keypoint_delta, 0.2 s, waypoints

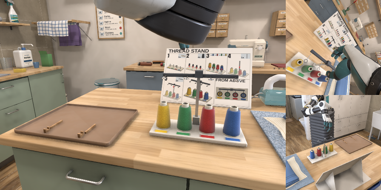R 126 20 616, 23 97 -7, 27 0 96, 53, tips 15 13 125, 24 80 125, 6 81 125, -10 41 66, -21 39 59. Base. Camera 317, -1 28 96, 100 2 0

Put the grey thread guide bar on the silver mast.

done
